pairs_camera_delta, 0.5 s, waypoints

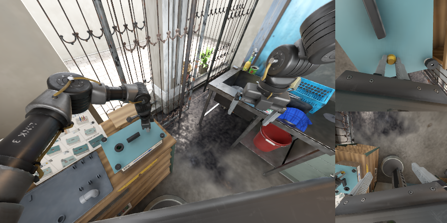R 300 17 436, 0 67 74, 89 34 -30, 110. L -125 106 730, 0 66 75, -17 -74 65, 25. Base. Camera 767, 0 -67 -75

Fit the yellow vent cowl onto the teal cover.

R: position x=+0 y=+1 z=-1 | L: position x=+0 y=+0 z=-1 grip=+15 | base forward=+0 left=+0 turn_left=+0.0
